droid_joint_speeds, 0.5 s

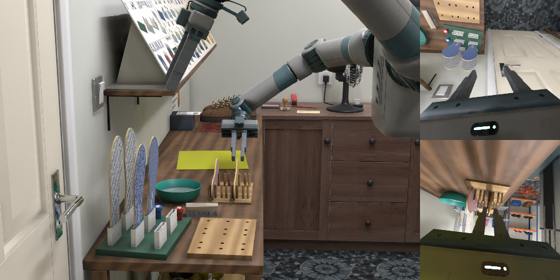R joints 70 72 -106 75 159 -70 61, 508 -430 907, 1 86 -51, -100 2 0, 19. L joints 136 46 -121 111 97 -72 -109, 634 279 1258, 43 4 -90, -18 98 -4, 81. Torso joints 781. Base. Camera 440 1682 1446, 8 -97 -22, -100 -8 -1

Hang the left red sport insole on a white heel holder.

[-0.29, -0.04, 0.33, 0.09, -0.14, 0.11, 0.10, 0.85, 0.00, 0.00, 0.00, 0.00, 0.00, 0.00, 0.00, 0.37, 0.001, 0.000, 0.000, 0.000]
